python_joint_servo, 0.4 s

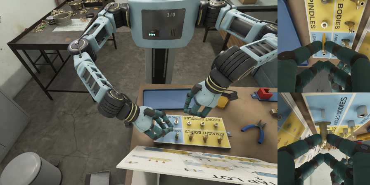R joints 78 26 -82 67 -55 57 28, 575 23 80, 0 80 -60, -100 3 3, 4, tips 18 -10 129, 19 11 130, -19 5 130, -19 -5 130. L joints 86 37 -77 87 -81 90 50, 515 109 118, -4 -28 -96, 100 -1 -4, 1, tips 19 8 130, 19 -9 131, -19 -6 130, -19 6 130. Torso joints 635. Base. Camera 845 -20 567, -67 -11 -74, -10 99 -6
right.servo_j([1.354, 0.455, -1.434, 1.178, -0.964, 0.989, 0.487])
right.gripper.move(0.004)
right.move_thumb(0.018, -0.010, 0.129)
right.move_index(0.019, 0.011, 0.130)
right.move_middle(-0.019, 0.005, 0.130)
right.move_ring(-0.019, -0.005, 0.130)
left.servo_j([1.508, 0.648, -1.337, 1.524, -1.417, 1.571, 0.876])
left.gripper.move(0.001)
left.move_thumb(0.019, 0.008, 0.130)
left.move_index(0.019, -0.009, 0.131)
left.move_middle(-0.019, -0.006, 0.130)
left.move_ring(-0.019, 0.006, 0.130)
torso.move(0.635)
base.move(0.000, 0.000, 0.000)

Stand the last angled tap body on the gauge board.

right.servo_j([1.345, 0.457, -1.436, 1.180, -0.968, 0.980, 0.481])
right.gripper.move(0.000)
right.move_thumb(0.018, -0.002, 0.126)
right.move_index(0.020, -0.004, 0.123)
right.move_middle(-0.019, -0.010, 0.122)
right.move_ring(-0.019, 0.010, 0.122)
left.gripper.move(0.000)
left.move_thumb(0.019, -0.001, 0.126)
left.move_index(0.019, 0.006, 0.123)
left.move_middle(-0.019, 0.006, 0.124)
left.move_ring(-0.019, -0.006, 0.124)
